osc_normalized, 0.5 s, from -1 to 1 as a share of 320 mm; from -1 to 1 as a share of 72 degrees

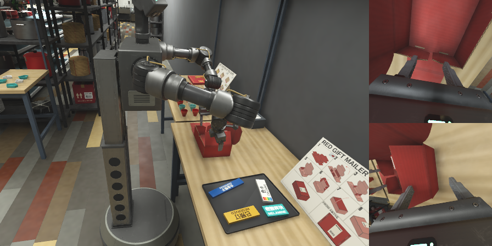R 439 -129 128, 18 38 -91, 11 -92 -37, 90. L 451 150 87, 4 0 -100, -100 -4 -4, 65. Base. Camera 77 -1100 787, 15 86 -48, 99 -14 6

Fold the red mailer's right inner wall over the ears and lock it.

[0.009, 0.067, -0.035, 0.003, -0.044, 0.000, -0.63, 0.000, 0.000, 0.000, 0.000, 0.000, 0.000, -0.21, 0.000, 0.000, 0.000]
